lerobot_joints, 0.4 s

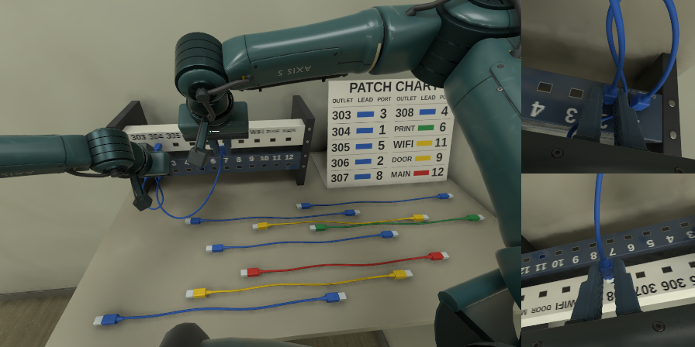R joints 117 22 -104 103 -98 82 -88, 510 -64 198, 50 -10 -86, 21 98 0, 13. L joints 107 29 -118 97 -120 49 -106, 605 93 94, 65 -14 -75, 21 98 1, 13. Torso joints 441. Base. Head -17 39. Camera 112 -26 445, 74 -23 -63, -30 -95 0
{"right_j1.pos": 116.7, "right_j2.pos": 22.0, "right_j3.pos": -103.5, "right_j4.pos": 102.7, "right_j5.pos": -97.7, "right_j6.pos": 82.2, "right_j7.pos": -87.7, "right_grip.pos": 12, "left_j1.pos": 106.8, "left_j2.pos": 28.6, "left_j3.pos": -118.1, "left_j4.pos": 97.2, "left_j5.pos": -120.5, "left_j6.pos": 48.7, "left_j7.pos": -106.1, "left_grip.pos": 12, "t1.pos": 440.9, "forward.pos": 0.0, "left.pos": 0.0, "turn_left.pos": 0.0, "pan.pos": -17.3, "tilt.pos": 39.0}

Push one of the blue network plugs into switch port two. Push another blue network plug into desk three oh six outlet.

{"right_j1.pos": 116.6, "right_j2.pos": 22.0, "right_j3.pos": -103.6, "right_j4.pos": 102.6, "right_j5.pos": -97.8, "right_j6.pos": 82.1, "right_j7.pos": -87.7, "right_grip.pos": 6, "left_j1.pos": 106.2, "left_j2.pos": 28.0, "left_j3.pos": -117.8, "left_j4.pos": 95.7, "left_j5.pos": -120.0, "left_j6.pos": 48.4, "left_j7.pos": -107.0, "left_grip.pos": 6, "t1.pos": 441.5, "forward.pos": -0.2, "left.pos": 0.1, "turn_left.pos": 0.0, "pan.pos": -17.2, "tilt.pos": 39.0}
